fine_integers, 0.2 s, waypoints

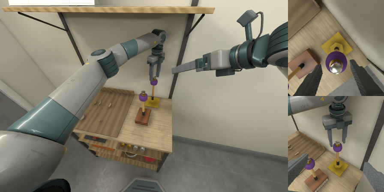R 538 -139 1302, 67 45 -59, 47 -87 -14, 128. L 752 -3 1118, -1 1 -100, 80 -60 -1, 65. Base. Camera 139 7 1506, 72 8 -69, 11 -99 0
53792,-13940,130177,-24775,-5239,-11877,12800,75248,-331,111783,-27981,-14014,32,6464,0,0,0

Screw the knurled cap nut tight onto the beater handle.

53789,-13931,130180,-24778,-5247,-11895,12800,75109,-293,112476,-27977,-14022,37,6464,3,-6,-3
